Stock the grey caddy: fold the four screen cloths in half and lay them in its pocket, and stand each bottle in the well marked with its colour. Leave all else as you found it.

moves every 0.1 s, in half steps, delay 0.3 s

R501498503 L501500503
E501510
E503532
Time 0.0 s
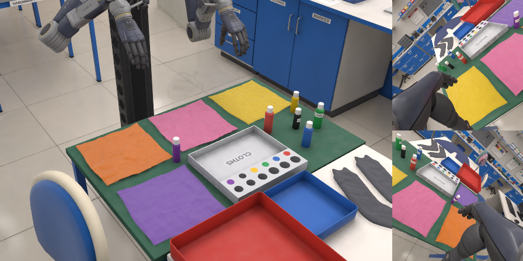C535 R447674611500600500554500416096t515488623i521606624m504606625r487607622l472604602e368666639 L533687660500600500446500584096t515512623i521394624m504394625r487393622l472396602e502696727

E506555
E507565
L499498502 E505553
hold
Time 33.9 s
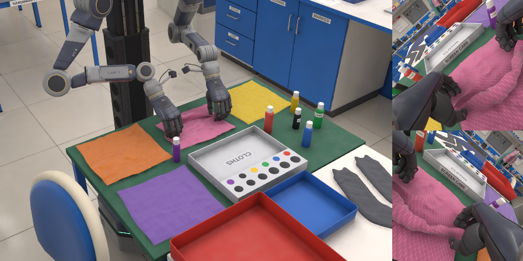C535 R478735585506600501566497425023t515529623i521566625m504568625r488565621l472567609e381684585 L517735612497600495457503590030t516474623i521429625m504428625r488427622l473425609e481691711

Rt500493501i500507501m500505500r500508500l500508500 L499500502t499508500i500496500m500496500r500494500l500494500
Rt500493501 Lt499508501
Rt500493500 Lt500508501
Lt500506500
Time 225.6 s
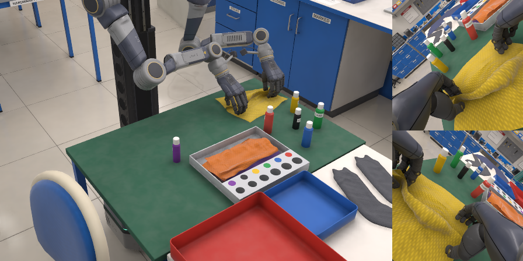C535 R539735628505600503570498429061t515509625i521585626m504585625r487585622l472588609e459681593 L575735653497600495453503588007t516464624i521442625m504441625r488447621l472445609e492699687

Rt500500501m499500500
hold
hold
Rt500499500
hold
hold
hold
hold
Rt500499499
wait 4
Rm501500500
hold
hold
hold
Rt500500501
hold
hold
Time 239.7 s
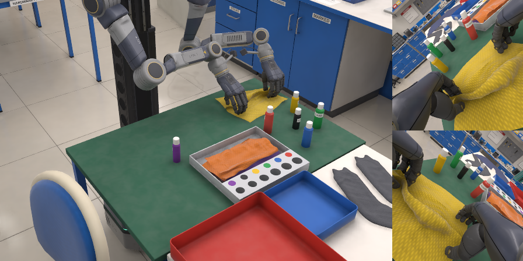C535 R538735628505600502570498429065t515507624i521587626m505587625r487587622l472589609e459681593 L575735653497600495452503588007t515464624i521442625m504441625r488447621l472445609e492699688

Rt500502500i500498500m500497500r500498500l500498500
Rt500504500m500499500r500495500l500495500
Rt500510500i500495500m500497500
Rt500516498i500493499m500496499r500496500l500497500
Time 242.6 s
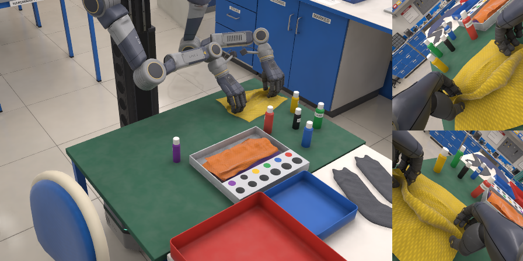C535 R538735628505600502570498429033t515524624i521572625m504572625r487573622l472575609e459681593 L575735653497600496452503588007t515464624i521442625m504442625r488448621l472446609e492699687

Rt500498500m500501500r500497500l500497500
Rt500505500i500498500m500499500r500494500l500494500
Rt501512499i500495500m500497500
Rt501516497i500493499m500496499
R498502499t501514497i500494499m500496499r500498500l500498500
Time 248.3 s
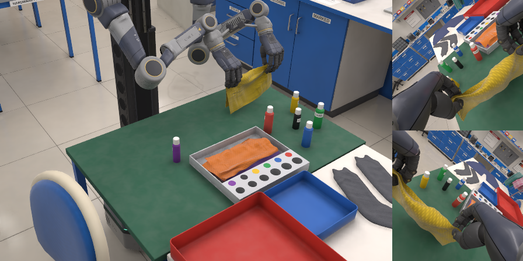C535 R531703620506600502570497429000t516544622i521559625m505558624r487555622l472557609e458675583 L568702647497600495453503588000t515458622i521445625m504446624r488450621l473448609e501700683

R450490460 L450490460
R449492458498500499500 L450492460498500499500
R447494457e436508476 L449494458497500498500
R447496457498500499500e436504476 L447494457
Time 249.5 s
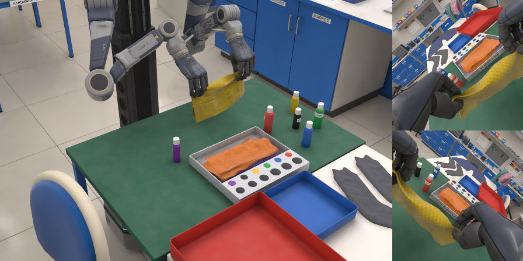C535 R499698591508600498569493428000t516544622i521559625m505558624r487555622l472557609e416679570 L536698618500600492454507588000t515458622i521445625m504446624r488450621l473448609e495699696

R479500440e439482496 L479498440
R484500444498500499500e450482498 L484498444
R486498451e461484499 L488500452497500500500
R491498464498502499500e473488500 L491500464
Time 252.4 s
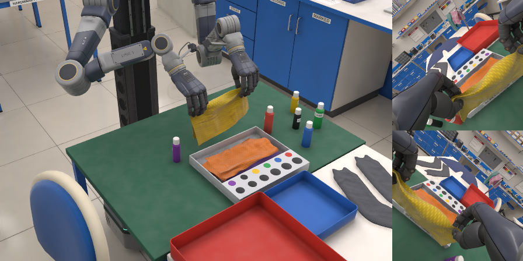C535 R503694554512599492569486429000t516544622i521559625m505558624r487555622l472557609e403668563 L540693581504599486454514588000t515458622i521445625m504446624r488450621l473448609e513698668

R535498454497500498500e523482485 L534498453497500498500
R535498454497500498500e526480484 L534498453497500498500
R534498453497500498500e527486487 L535498454495500497500
R534498453497500498500e527488490 L535498454
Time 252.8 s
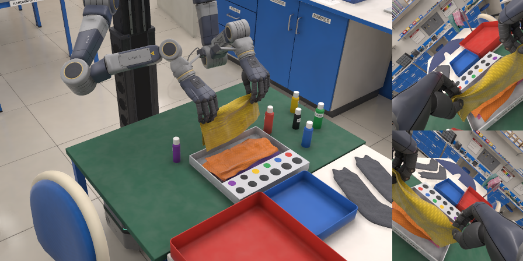C535 R511693543513599491569484429000t516544622i521559625m505558624r487555622l472557609e408665559 L548693570505599485454516587000t515458622i521445625m504446624r488450621l473448609e518695660

R535496454497500498500e530486489 L535498454
R535498454497500498500e531486490 L535498454496500499500
R535500454497500498500e531486490 L535500454
R534500453e533484492 L535500454
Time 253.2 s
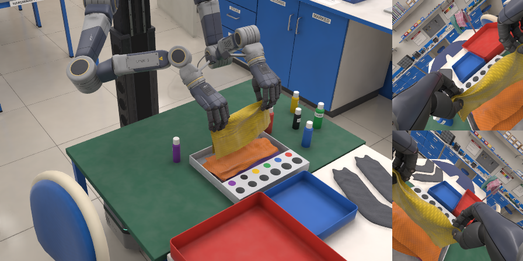C535 R518693532514598489569482430000t516544622i521559625m505558624r487555622l472557609e415661557 L556693559506598483454518587000t515458622i521445625m504446624r488450621l473448609e522690652

R533504454e536486494 L535504454
R533506454e538484495 L533506454497500498500
R532506459498500499500 L529506459
R527502465497500498500 L526504467
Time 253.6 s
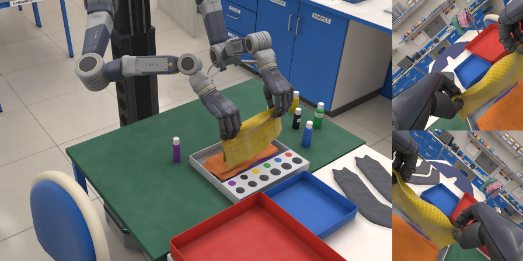C535 R526694521515598488569481430000t516544622i521559625m505558624r487555622l472557609e422658555 L564694548506598482454519587000t515458622i521445625m504446624r488450621l473448609e527685645

R517502476 L520502475
R512502484 L512500484498498499500
R506500492 L505500493
R500498500
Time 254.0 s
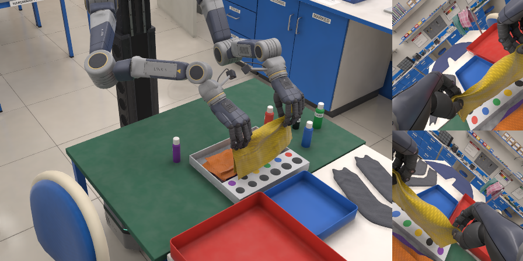C535 R532695513516598487569480430000t516544622i521559625m505558624r487555622l472557609e429655554 L570695540507598481455520587000t515458622i521445625m504446624r488450621l473448609e530680640

hold
hold
hold
hold
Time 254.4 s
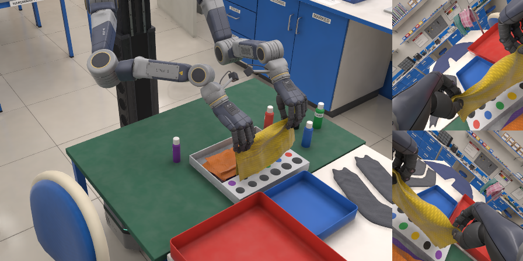C535 R533696511516598487568479430000t516544622i521559625m505558624r487555622l472557609e430655555 L571695538508598481454521586000t515458622i521445625m504446624r488450621l473448609e530680639

L499498502
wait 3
R499504502 L499508502
R497508500 L496518502
R496514502 L494528501
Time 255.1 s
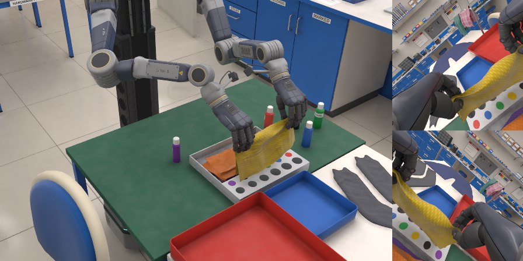C535 R533696511516598487568479430000t516544622i521559625m505558624r487555622l472557609e430655555 L571695538508598481454521586000t515458622i521445625m504446624r488450621l473448609e530680639

R493520503 L493532503
R492522504 L492532504
R492520504 L494532505
R491520509 L493530507
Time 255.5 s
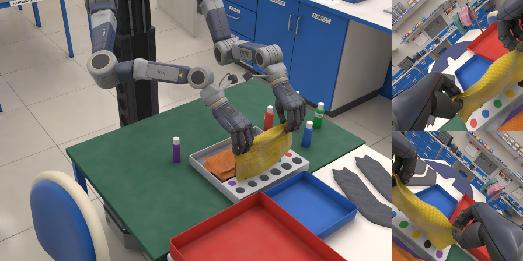C535 R533699511516598487568480430000t516544622i521559625m505558624r487555622l472557609e429657555 L570701538508598481454521586000t515458622i521445625m504446624r488450621l473448609e529681641

R489522512e492508504 L489528512
R487522518e489510505 L486526520
R484522523e485516507 L483524524
R483522524 L483524527
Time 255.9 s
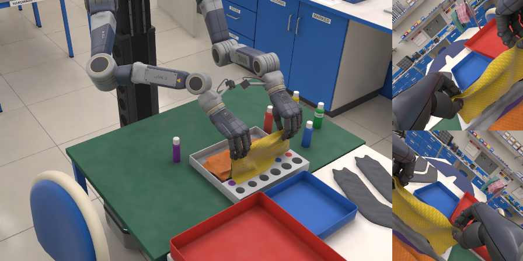C535 R530705513516598487568479430000t516544622i521559625m505558624r487555622l472557609e427659556 L568709540508598481454521586000t515458622i521445625m504446624r488450621l473448609e527684643

R481522526 L480520528
R483522527 L481518526
R483520524 L481518526
R481520526 L483516527
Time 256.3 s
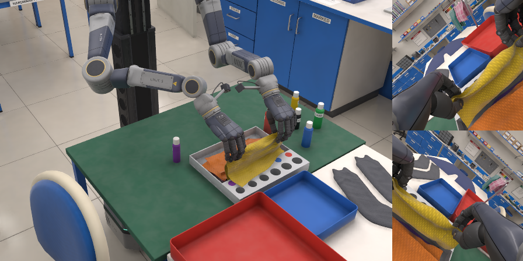C535 R527709517516598487568479430000t516544622i521559625m505558624r487555622l472557609e423664558 L565714545508598481454521586000t515458622i521445625m504446624r488450621l473448609e524689649

R481520526 L484514526
R483518527 L483512524
R480518528e482516512 L481512526
R480518528e482514512 L481512526
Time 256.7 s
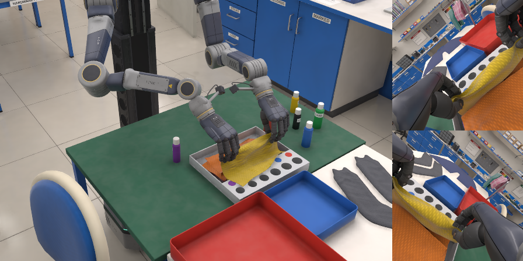C535 R523714523516598487568479430000t516544622i521559625m505558624r487555622l472557609e419669562 L561717550508598481454521586000t515458622i521445625m504446624r488450621l473448609e520692655

R480516528e482516514 L481512526
R482518529e484518516 L483510524
R480516528e483518517 L483510524
R480514528e483518517 L483510524
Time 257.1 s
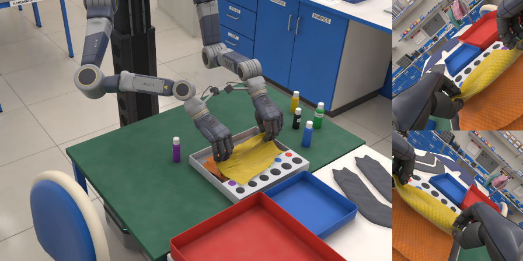C535 R519718528516598487568479430000t516544622i521559625m505558624r487555622l472557609e414673565 L557720556508598481454521586000t515458622i521445625m504446624r488450621l473448609e517695660

R479514529e483516517 L483510524
R480514528 L484508526
R482514529 L484508523
R481512526 L486508520
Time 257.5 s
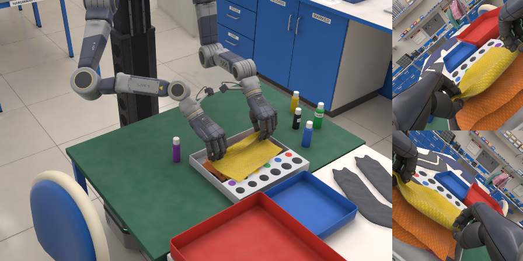C535 R515722534516598487568479430000t516544622i521559625m505558624r487555622l472557609e410677569 L553723561508598481454521586000t515458622i521445625m504446624r488450621l473448609e514697666

R484510523 L487506518
R487506518 L491504516
R491504513 L495502511
hold
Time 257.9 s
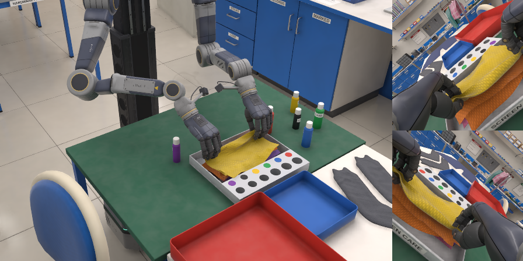C535 R511725540516598487568479430000t516544622i521559625m505558624r487555622l472557609e406681574 L550725565508598481454521586000t515458622i521445625m504446624r488450621l473448609e512698670

R499500504
L499500502
hold
hold
hold
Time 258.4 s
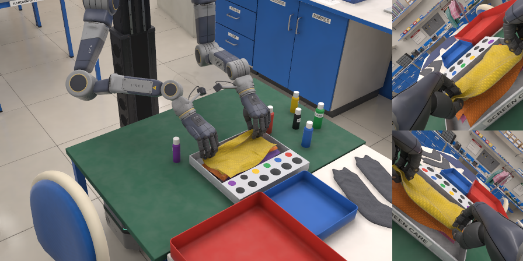C535 R510726541516598487568479430000t516544622i521559625m505558624r487555622l472557609e405682575 L549725566508598481454521586000t515458622i521445625m504446624r488450621l473448609e511699671

R497498500
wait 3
Rt500504499i500495499 Lt501493497i500505498m500501499r500499501l499499500
Rt500497500i500498499m500501500r500503500l500504500 Lt501500500i500500499m500497500r499494501l499494500
Rt499490502i500502500m499504501r500507500l500507500 Lt500508502i500495501m500493501r500489500l500492500
Rt499488503i500504501m499505501r500508500l500507500 Lt499511502i500493501m500492501r500490500l500490500
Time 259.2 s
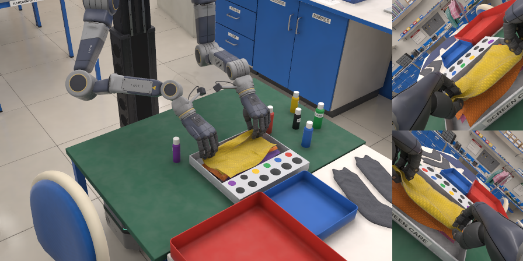C535 R510725541516598487568479430000t516544622i521559625m505558624r487555622l472557609e405682575 L549725566508598481454521586000t515458622i521445625m504446624r488449621l473448609e511699671

Rt499490502l500505500 Lt499510502r500493500l500493500
Rt500495501 Ll500495500
hold
hold
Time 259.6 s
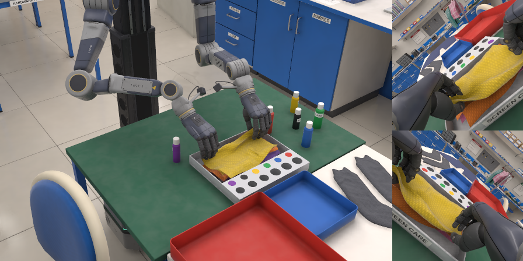C535 R510725541516598487568479430014t515533624i521562626m504562625r487562622l472564609e405682575 L549725566508598481454521586014t515467624i521438626m504438625r488438622l472437609e511699671

Rt500496500i500504500m500504500r500504500l500504500 L499498504t500504500i500496500m500496500r500496500l500496500
R498496503 L498498506
Rt500494500i500506500m500506500r500506500l500506500 L495496507t500506500i500494500m500494500r500494500l500494500
R499496504 L495496507
R499496504t500496500i500504500m500503500r500503500l500504500 L495494507t500506500i500494500m500494500r500494500l500494500
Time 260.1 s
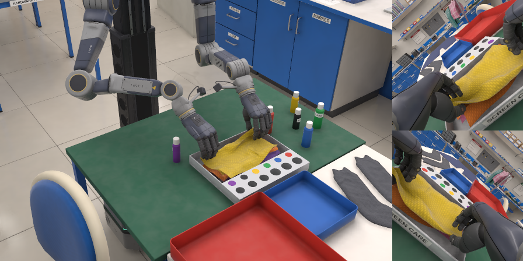C535 R510725541516598487568479430020t515529624i521564626m504565625r487565622l472567609e405682575 L549725566508598481454521586020t515471625i521436626m504436625r487435622l472433609e511699672

R498494503 L497494508t500507500i500493500m500493500r500493500l500493500
R498494503 L498494506
R498494503 L498496503
R499492504 L498492503
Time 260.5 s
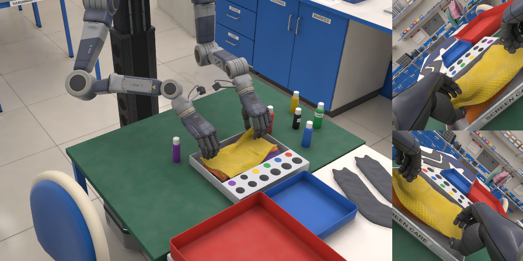C535 R510725542516598487568479430030t515524624i521570626m504570625r487570622l472572609e404682575 L549724567508598481454521586033t515477625i521429626m504429625r487429622l472427609e510699673

R499488504 L498488503
R499484502e500492490 L499484504
R499480502e499490487 L499480504
R499476504e501490488 L498474503
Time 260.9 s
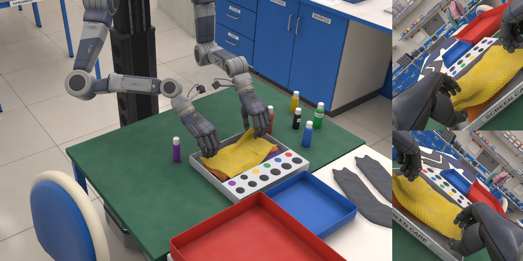C535 R509723542516598487568479430031t515524624i521570626m504570625r487570622l472573609e404681575 L548723568508598481454521586042t514481625i521425626m504425625r487424622l472422609e510699673

R499470504 L498470503
R499466502 L498466503
R499464502 L499464504
R499466502 L499466504
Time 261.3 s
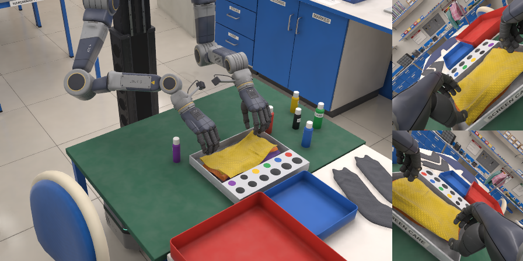C535 R509719542516598487568479430032t515524624i521570626m504570625r487570622l472573609e404679573 L548718568508598481454521586042t514481625i521425626m504425625r487424622l472422609e511699672

R499468504 L499468502
R500476503 L499478502
L499490502
hold
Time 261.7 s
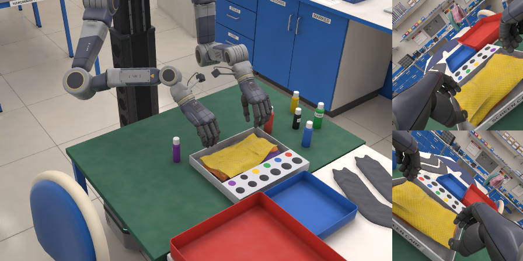C535 R509711542516598487568479430032t515524624i521570626m504570625r487570622l472573609e404677570 L548710569508598481454521586042t514481625i521425626m504425625r487424622l472422609e512698670

hold
B501500500
B508497500
B520492500
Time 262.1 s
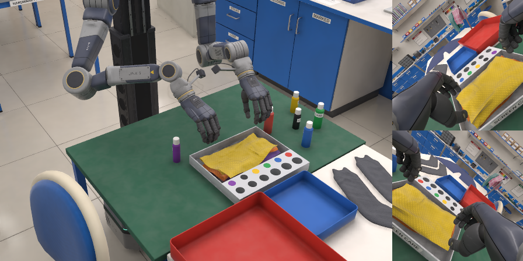C535 R509709542516598487568479430032t515524624i521570626m504570625r487570622l472573609e405677570 L548709569508598481454521586042t514481625i521425626m504425625r487424622l472422609e512698669

B531489500
B532489500
B524491500
hold
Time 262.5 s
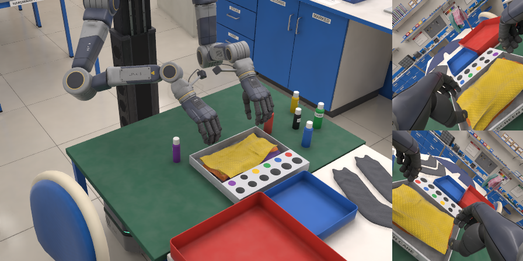C535 R511709536516598486568479430032t515523624i521570626m504570625r487570622l472573609e407677562 L550709562508598480454521586042t514481625i521425626m504425625r487424622l472422609e514698661

hold
hold
R499496509
hold
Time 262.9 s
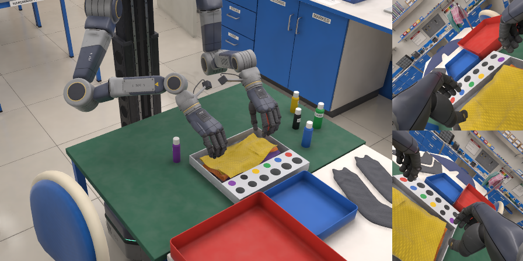C535 R513710527516598487568480430032t515523624i521570626m504570625r487570622l472573609e408677556 L552709554507598481454520586042t514481625i521425626m504425625r487424622l472422609e516698655

hold
hold
hold
hold
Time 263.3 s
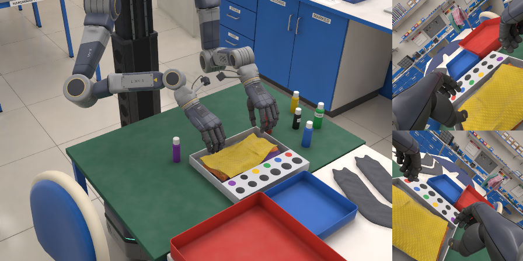C535 R513710528516598487568480430032t515523624i521570626m504570625r487570622l472573609e408677556 L552709555507598481454520586042t514481625i521425626m504425625r487424622l472422609e516698655

hold
R494490505t500496500i500504500m500504500r500504500l500504500 L509488509500502500500t501502500i500498500m500498500r500498500l500498500
R489482509502500501500t500493500i500507500m500508500r500507500l500507500 L517478517502506501500
R480472515502500504500 L526466529503508500500t500502500
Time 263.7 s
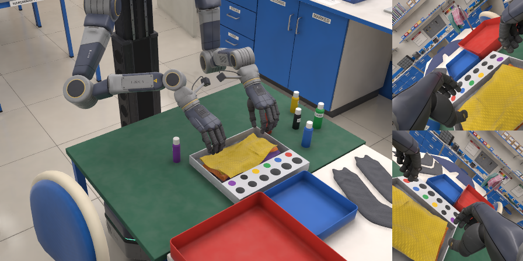C535 R513709529516598487568479430032t515523624i521570626m504570625r487571622l472573609e408677556 L551709555507598481454521587042t515482625i521425626m504425625r487424622l472422609e516698655

R473468520 L532462538503510500500
R469476522500500503500 L537474544504510501500
R468490524502500504500 L541488546504510501500
R464496523e474498509 L542494547503510500500
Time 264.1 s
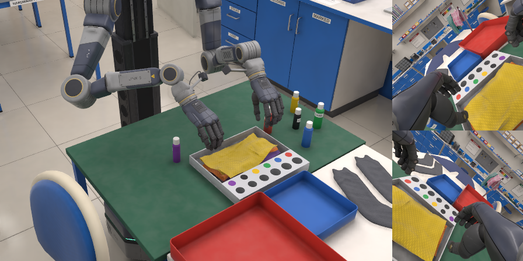C535 R509704531515598488569481430045t514517624i521577626m504577625r487577622l472580609e406676556 L557703560507598482459519589046t515483625i521423626m504423625r487423622l472421609e518698654

R462498522503500502500 L543496550504510501500
R459498523502500504500 L542496552503510502500
R459498523502500504500 L544496551502508501500
R459498523502500504500 L546498553503508500500
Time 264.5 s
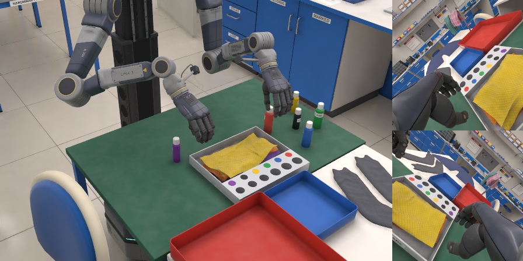C535 R500702536512599489569484429046t514517624i521577626m504578625r487577622l472580609e400676558 L567701572505599485467516593046t515484625i521423626m504423625r487423622l472421609e520698656

R462498522 L547498551504510501500
R466498520502500504500 L548498547504510501500
R469500519 L546500543503508500500
R472506519 L545510540503508500500
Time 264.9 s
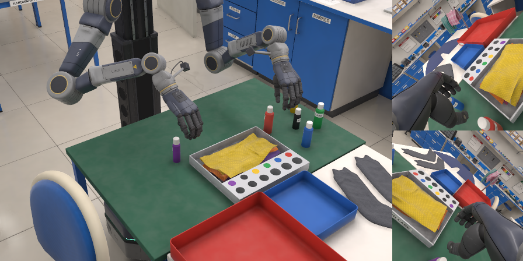C535 R492702541510599490569486429046t514517624i521577626m504578625r487577622l472580609e393677563 L576701582503599486473514595046t515484625i521423626m504423625r487423622l472421609e523697656

R474512519502500501500 L544520539503508500500
R480516515503500502500 L539526535503506500500
R483516513 L533528529502504501500
R487514511500500503500 L526524521502502501500
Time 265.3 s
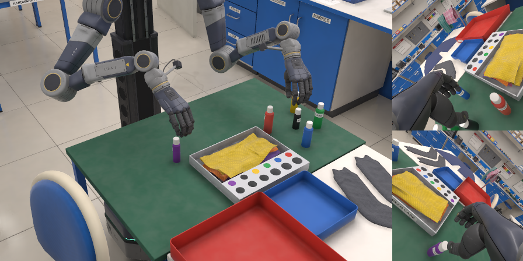C535 R486704544509599491569488429046t514517624i521577626m504578625r487577622l472580609e387677568 L586703591502599488479512597046t515484625i521423626m504423625r487423622l472421609e527696656

R491510506 L517516514501502498500
R495506504 L509508509
hold
hold
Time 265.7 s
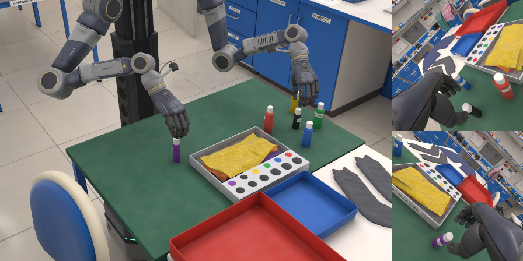C535 R483707546507599492570489429046t514517624i521577626m504578625r487577622l472580609e384677570 L593708595502599489482511598046t515484625i521423626m504423625r487423622l472421609e529696656

hold
R499498502
hold
L496498499
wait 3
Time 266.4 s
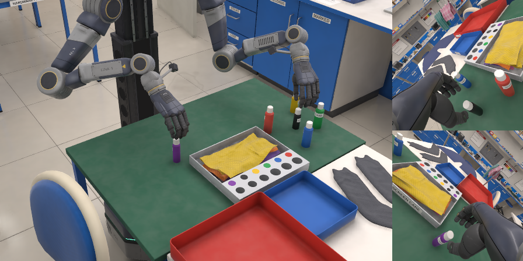C535 R483707547507599492570490429046t514517624i521577626m504578625r487577622l472580609e384677570 L593709596502599490482511598046t515484625i521423626m504423625r487423622l472421609e529696656

R500508500e497496498 L502510501
R498518499 L503520502
R498524499 L500526503
R499526502t501502500i500498500r500499500l500498500 L499526502t500498500i500501500r500502500l500502500
